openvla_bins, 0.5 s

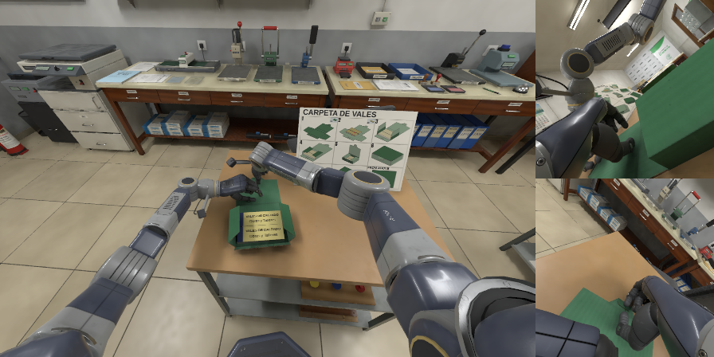R -44 7 826, 0 74 68, -12 -67 73, 2, tips 17 34 107, 18 60 108, 6 43 74, -10 41 65, -21 39 59. L -43 68 727, 69 40 60, -71 55 44, 9, tips 16 -30 123, 16 -65 125, 6 -44 74, -10 -40 66, -21 -39 60. Base. Camera 585, 0 -71 -70

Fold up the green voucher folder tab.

127 118 126 124 128 128 5 128 128 128 128 128 128 128 128 128 128 128 128 128 128 128 126 116 118 128 126 126 105 128 128 128 128 128 128 128 128 128 128 128 128 128 128 128 128 128 128
